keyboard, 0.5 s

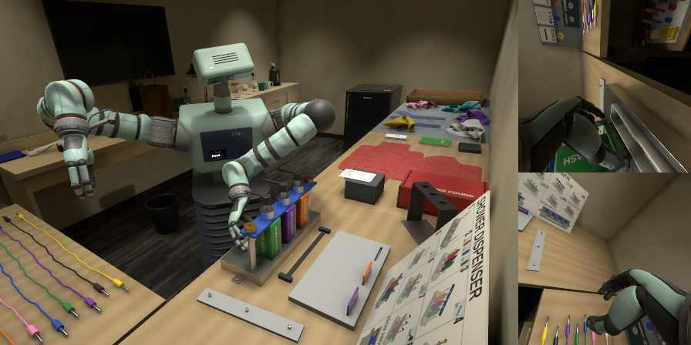R -377 264 573, 0 100 0, 27 0 -96, 36, tips 13 15 104, 20 63 106, 5 64 105. L -48 489 672, 56 74 -37, 56 0 83, 45, tips 13 0 105, 13 -79 105, 5 -36 62. Base. Camera 544, -2 40 92, 100 6 0

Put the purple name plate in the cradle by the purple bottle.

R> x1 L> r18 w3 x1
